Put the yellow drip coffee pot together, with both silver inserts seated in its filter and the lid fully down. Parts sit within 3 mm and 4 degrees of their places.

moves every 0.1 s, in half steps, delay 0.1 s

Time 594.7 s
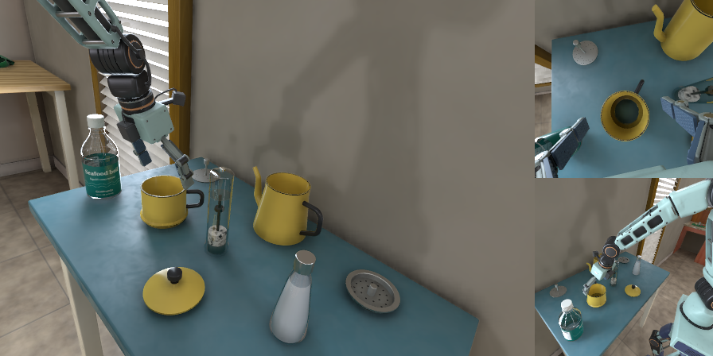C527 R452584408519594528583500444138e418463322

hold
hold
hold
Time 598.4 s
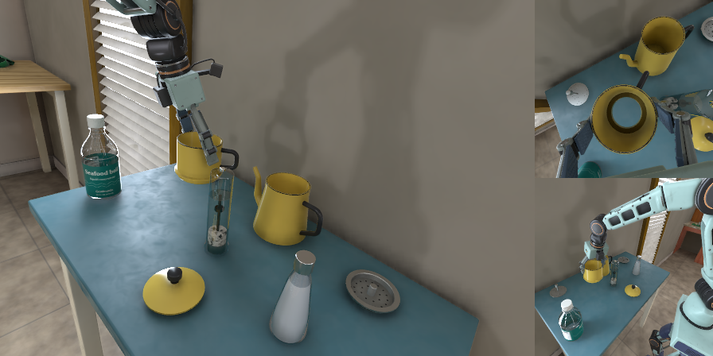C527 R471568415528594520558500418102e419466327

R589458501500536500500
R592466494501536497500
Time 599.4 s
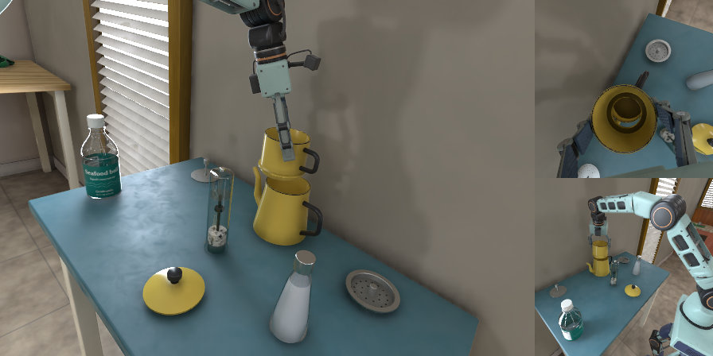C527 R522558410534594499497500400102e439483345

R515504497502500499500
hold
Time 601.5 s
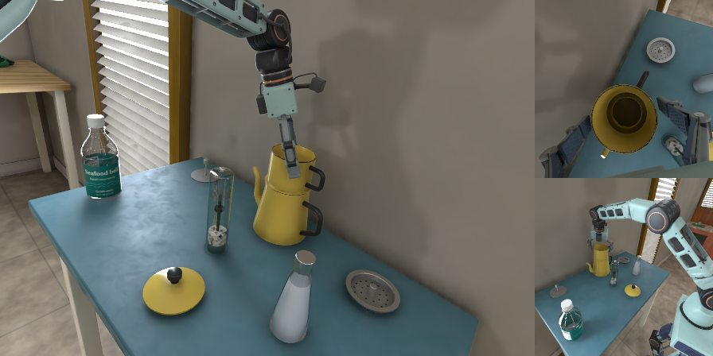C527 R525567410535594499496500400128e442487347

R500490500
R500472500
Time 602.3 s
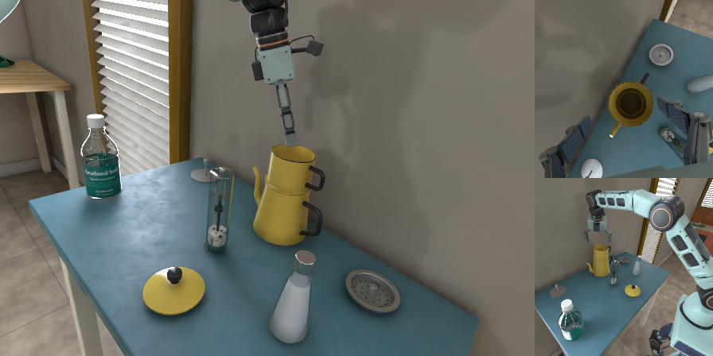C527 R519550415535594502504501400127e440484345

R424510570498464501470
R423524572500462500500
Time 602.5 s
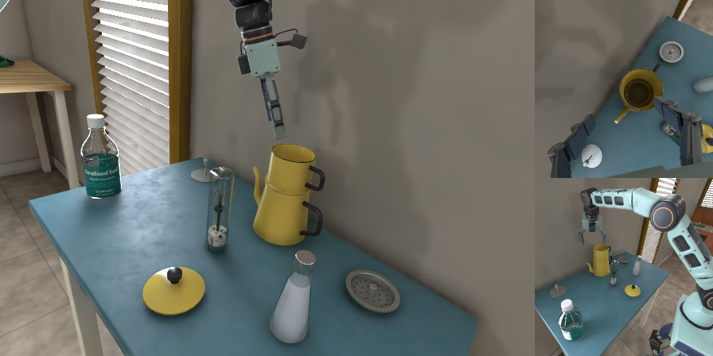C527 R513550420534594505513500401117e437483345

R429534566500462500476
R429542566500462500500
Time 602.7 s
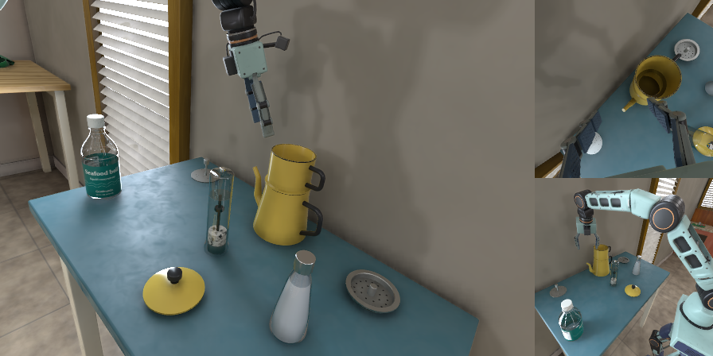C527 R502553430533594510530500405095e435483347

R433550566500462500474
R436558566501462502500
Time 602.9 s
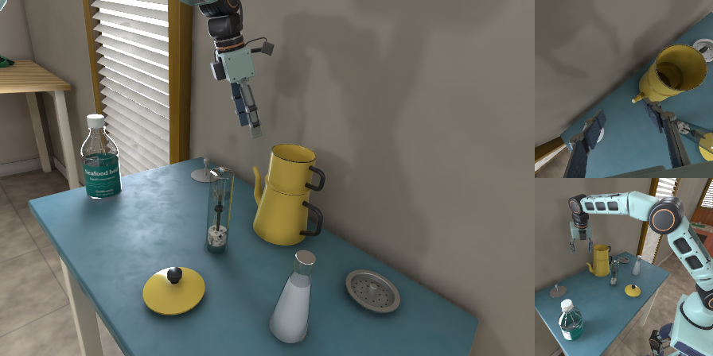C527 R495558437531594515543500410077e432484348

R438560563501462502476
R440562561501464502500
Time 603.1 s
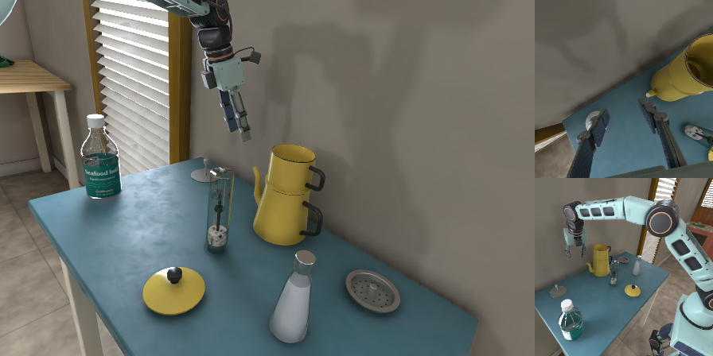C527 R488564444528594519556500417063e431486350

R440564561502462499486
R444566561502462499500
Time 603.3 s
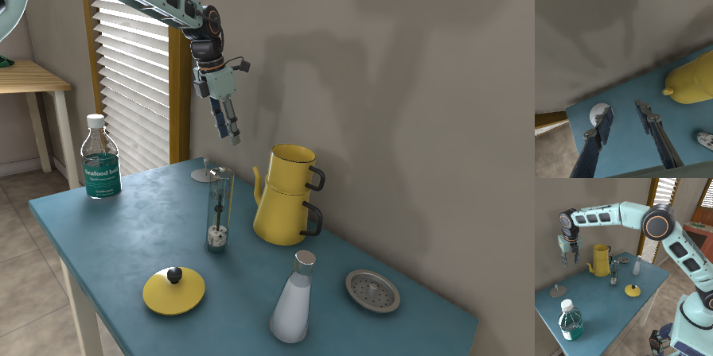C527 R481571450525594522567500425047e431489353

R445564558501466502500
R445562558501470502500
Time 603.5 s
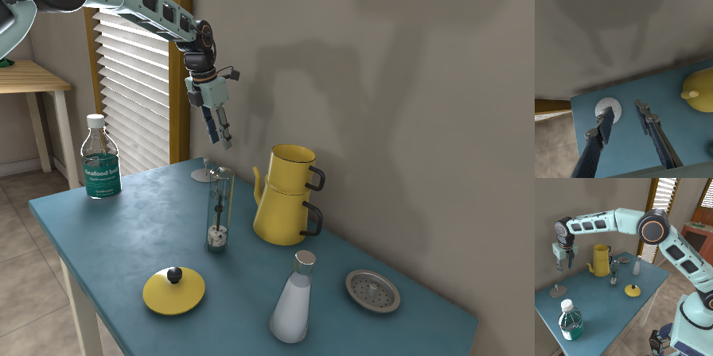C527 R475578456522594526576500435045e430493356

R451552552501478502500
R460536541500488500500
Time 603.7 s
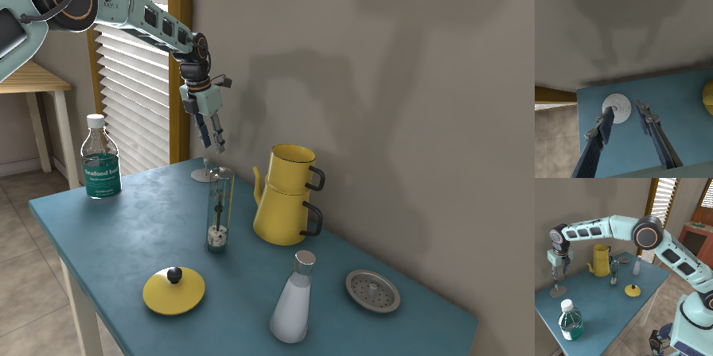C527 R469585463519594528583500444045e431498360

R476520525
R489508509
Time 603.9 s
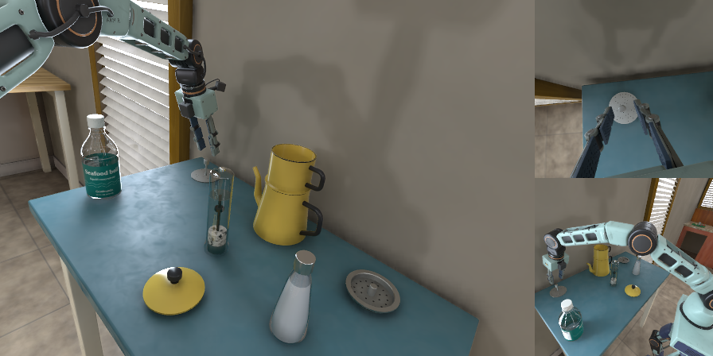C527 R465588466518594528584500446045e430503363

R500500500503500501500
R502498499
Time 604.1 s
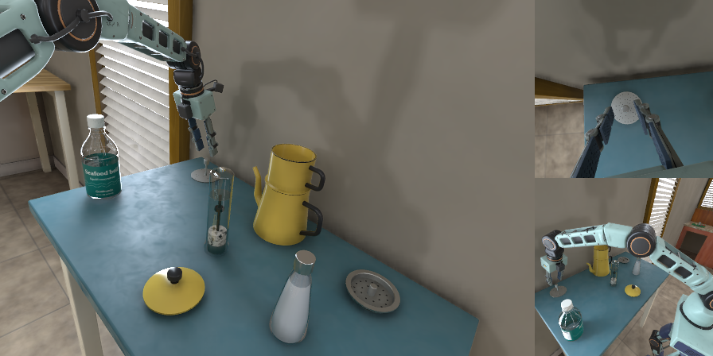C527 R464589467518594529584500446045e429505364

hold
R501508502
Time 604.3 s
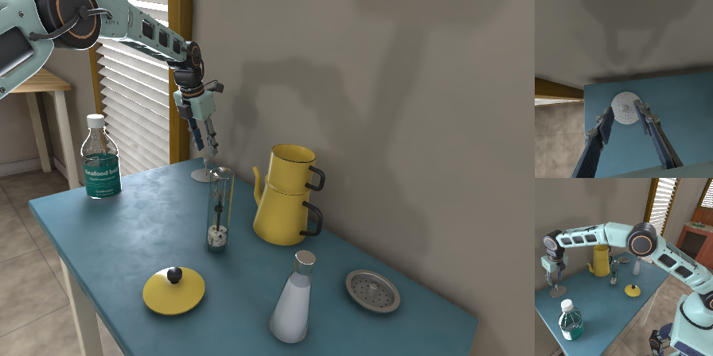C527 R464588467518594529584500446045e429504363

R501522502
R501534502500500500494
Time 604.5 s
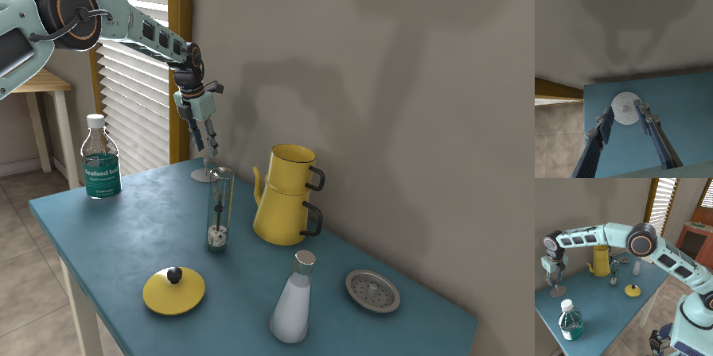C527 R464590467518594529584501446045e429504363

R501540502
R502536499500500500487
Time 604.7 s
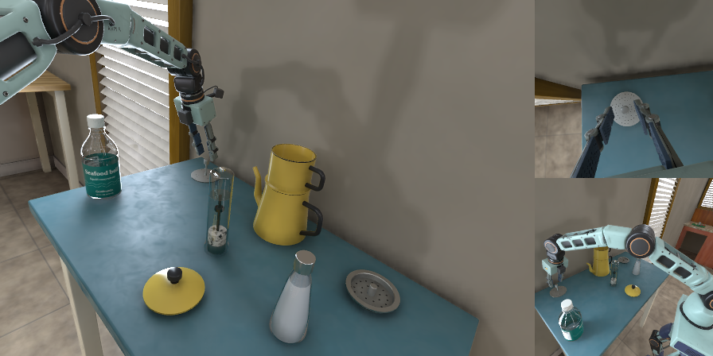C527 R465594467518594529584501446043e430505364

R502526499
R500516500
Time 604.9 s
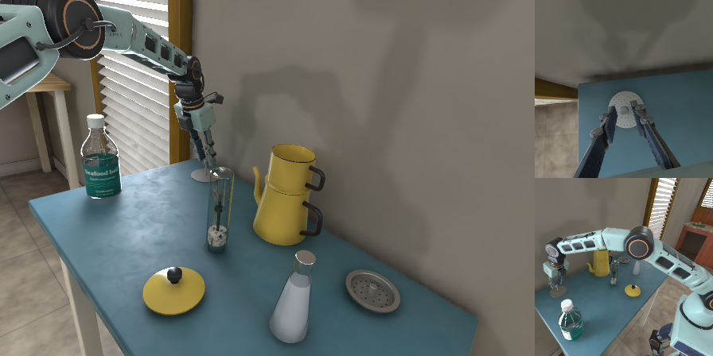C527 R465597467518594529584501446032e430507365

hold
hold
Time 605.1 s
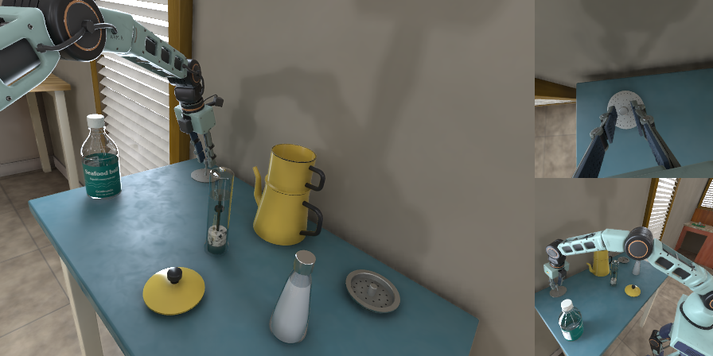C527 R465599467518594529584501446032e430508365

R500500500500500500468
hold
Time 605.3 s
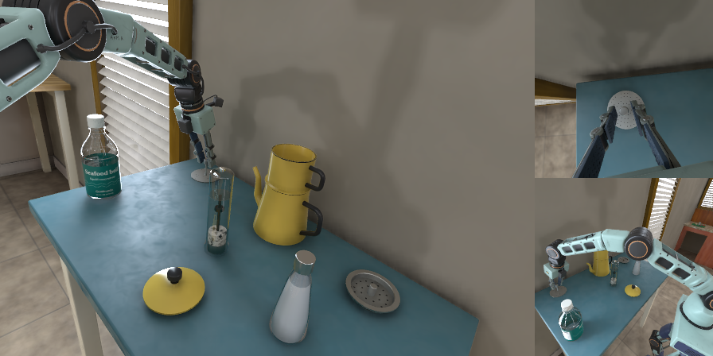C527 R465599467518594529584501446030e430508365

R500500500
hold
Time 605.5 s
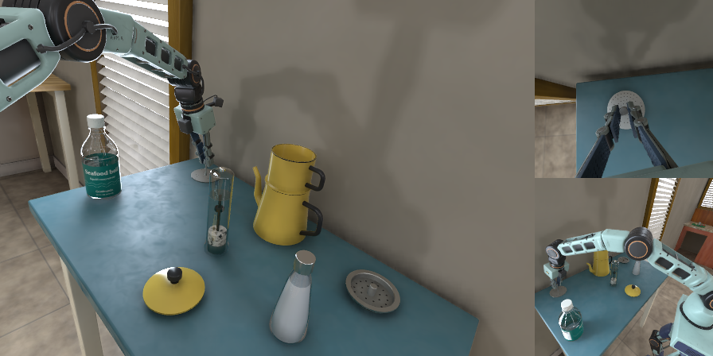C527 R465599467518594529584501446017e430508365

hold
hold
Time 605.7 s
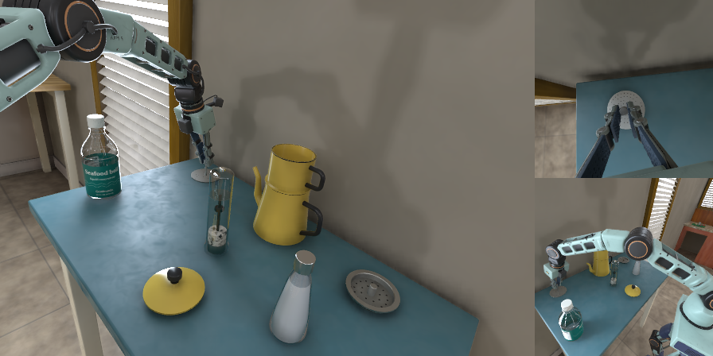C527 R465599467518594529584501446016e430508365

R500496500
R500480500
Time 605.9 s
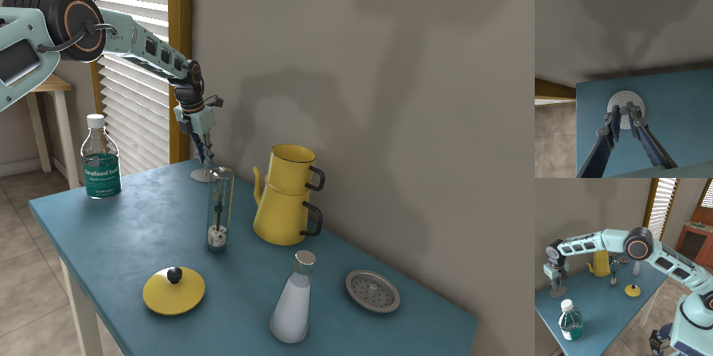C527 R465599467518594529584501446016e430508365

R503460498
R511436488
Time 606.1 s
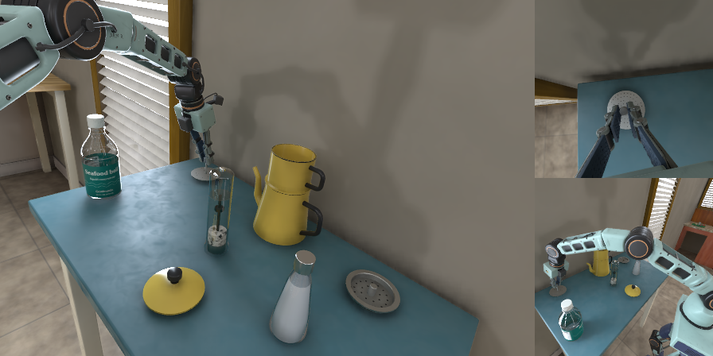C527 R465596467518594529584501446015e430507365

R521418474
R534412461
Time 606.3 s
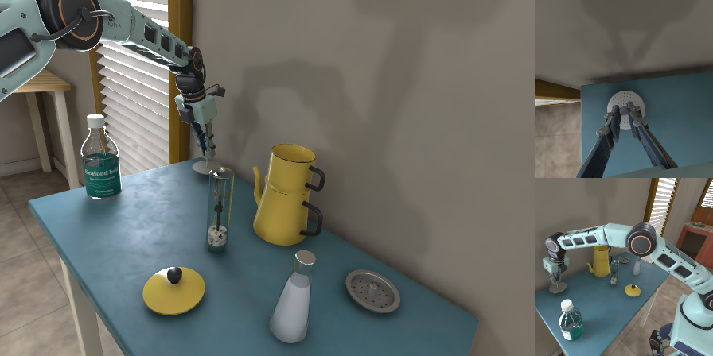C527 R466589466518594530584500446015e430504363

R540414452
R548418446
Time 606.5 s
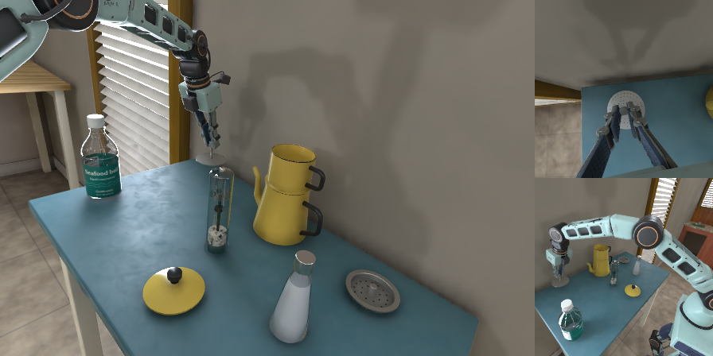C527 R470579461518594530584501446015e431497359

R549422444
R552426441
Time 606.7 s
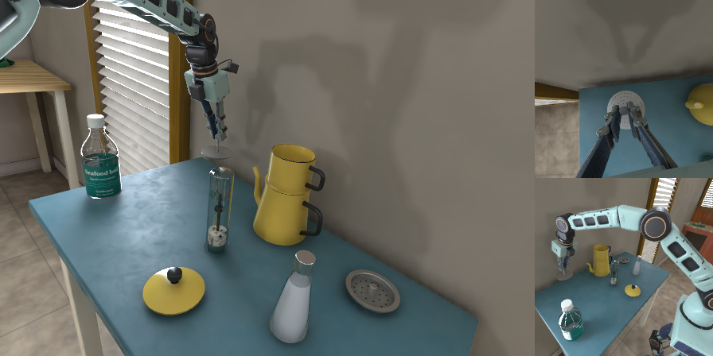C527 R476570455518594530584501447015e433491354

R552430441
R554428440
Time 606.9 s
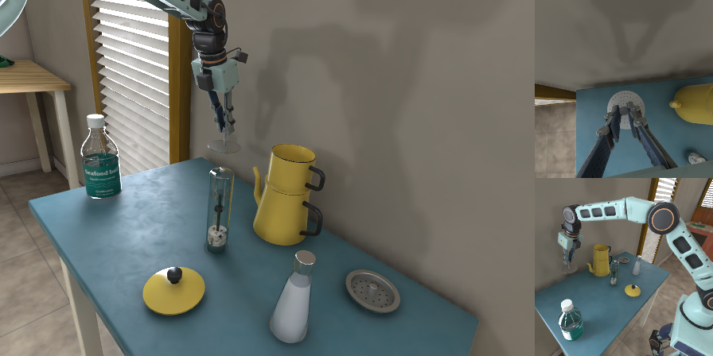C527 R480564451518594530585501447015e435485349

R555430437
R555434437
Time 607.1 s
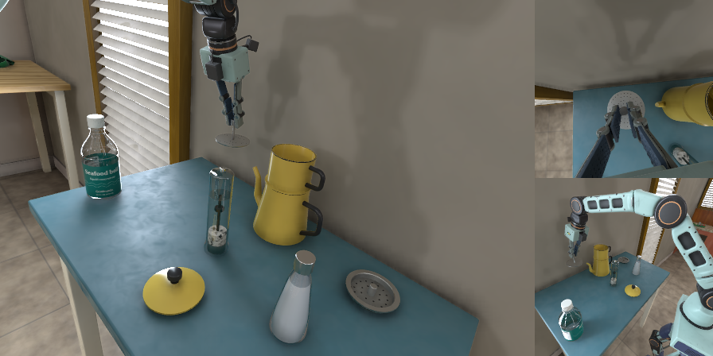C527 R487555443518594530585501447015e437481344

R559434437
R563440436
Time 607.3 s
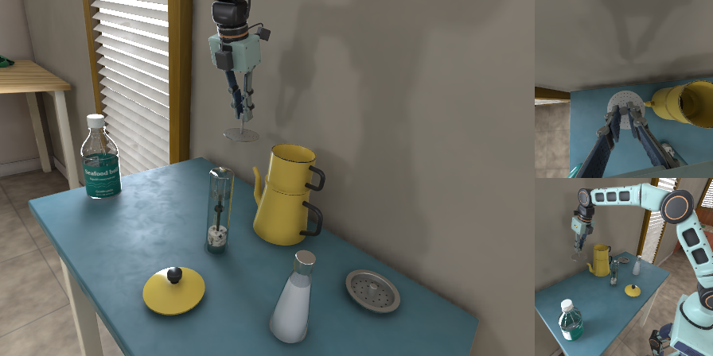C527 R493548436518594530585501447015e438477339

R568448433
R574462431
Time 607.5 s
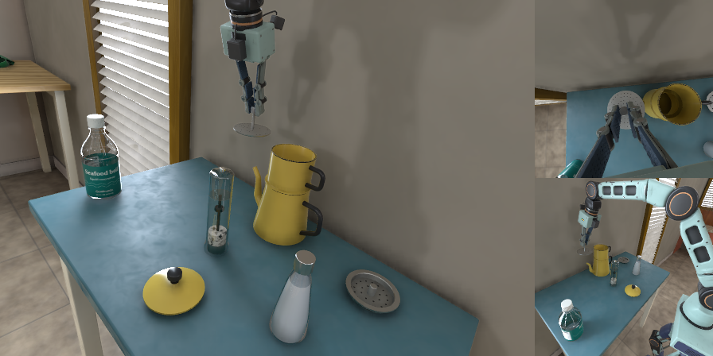C527 R500541429518594529585500447015e440475335

R576478430
R577494435
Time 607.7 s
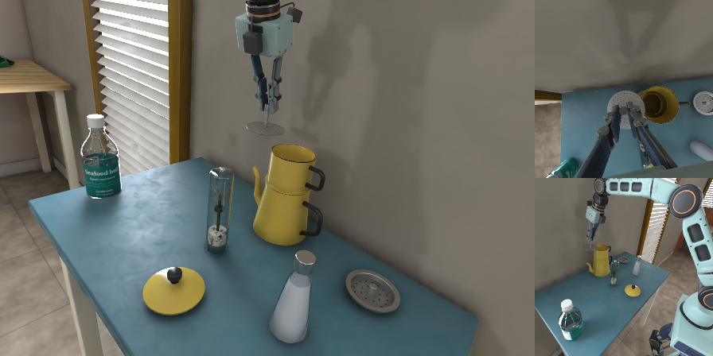C527 R509538422518594529585500447015e443473331

R573506440
R557512452e517502489
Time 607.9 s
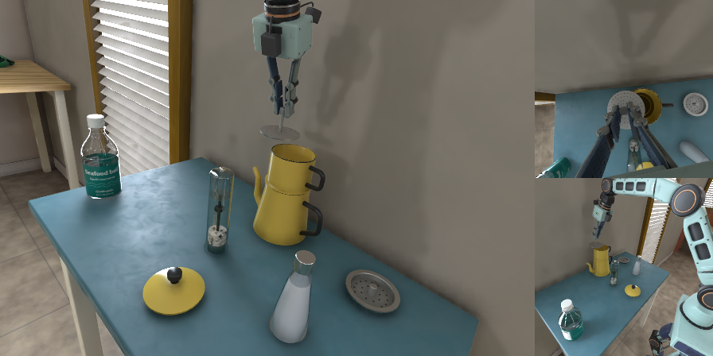C527 R517537415518594529585500447015e446473328

R538512467
R519506485
